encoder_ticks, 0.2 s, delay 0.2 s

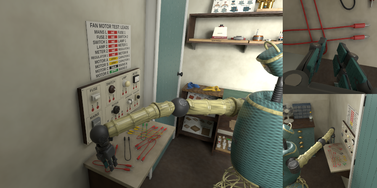R joints 100 -21 59 27 -61 -98 -24, 887 242 833, -11 -24 -96, -92 39 0, 27. Torso joints 481. Base. Camera 616 921 1500, 15 -93 -34, -99 -17 2
3183,1813,2720,2359,1352,938,1775,27,481,0,0,2048

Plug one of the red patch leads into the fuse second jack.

3184,1813,2716,2362,1349,942,1771,27,481,0,0,2048
